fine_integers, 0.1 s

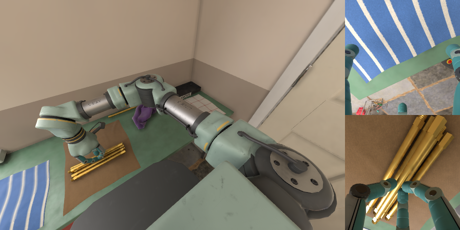R 461 93 780, 0 0 -100, -100 -1 0, 6, tips 0 -19 147, 7 4 147, -5 4 147. L 347 447 790, 0 0 -100, 0 -100 0, 142, tips 0 82 147, 71 -41 147, -71 -41 147. Base. Head -35 45. Camera 92 -43 1262, 58 -41 -71, -57 -82 0
46140,9350,78028,22271,-22090,-6,607,0,-1893,14686,658,389,14662,-529,382,14680,34657,44670,79001,31395,-1,-36,14210,0,8201,14657,7109,-4105,14653,-7110,-4103,14653,0,0,0,-6113,7838

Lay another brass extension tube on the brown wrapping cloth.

46167,9493,77490,22315,-22117,-16,38,0,-1322,14421,-38,-16,14238,207,-120,14228,34658,44609,79037,31409,-1,-35,14210,0,8201,14657,7109,-4105,14653,-7109,-4103,14653,-1,1,0,-6110,7838
